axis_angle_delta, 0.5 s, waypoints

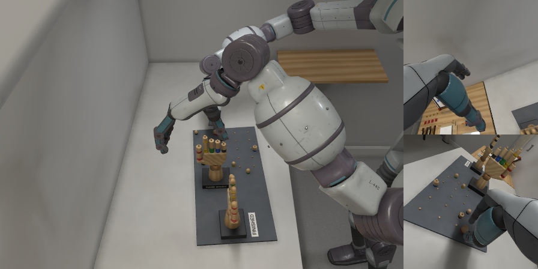R 671 -385 68, 1 0 -100, 18 98 0, 11, tips 22 36 153, 23 80 154, 9 54 93. L 805 205 571, 0 0 -100, -100 0 0, 119, tips 22 14 152, 30 -130 154, 6 -130 154. Base. Camera 841 861 1215, -6 -72 -69, -99 14 -5

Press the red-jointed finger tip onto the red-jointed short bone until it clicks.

right position: 0.0 0.9 -2.1; rotation: -0.61 0.62 -0.50 0.1; gripper: 1.3; thumb: 0.0 0.0 0.0; index: 0.0 0.1 0.0; middle: 0.0 0.0 0.0
left position: 0.0 0.0 -0.1
base: 0.0 0.0 0.0
